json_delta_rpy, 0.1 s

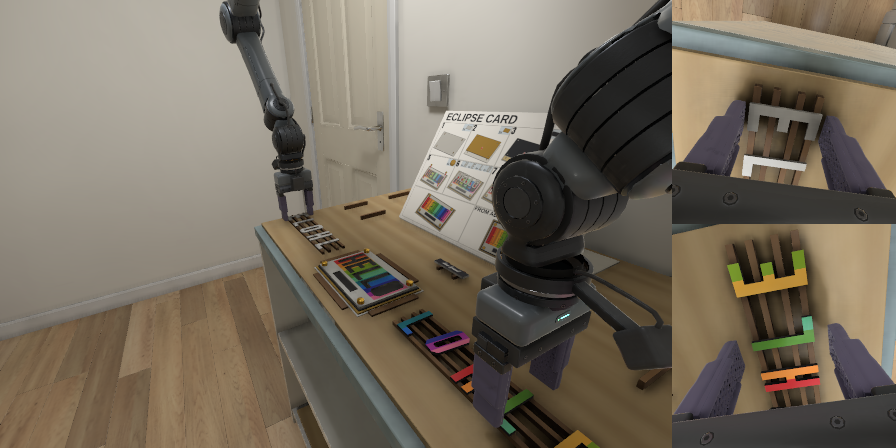R -51 -341 52, 0 0 -100, -99 17 0, 74. L 72 346 32, 0 0 -100, 99 -17 0, 66. Base. Camera -324 -443 348, 51 77 -38, 81 -58 -8

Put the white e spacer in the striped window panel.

{"left": {"grip": 0.27}}
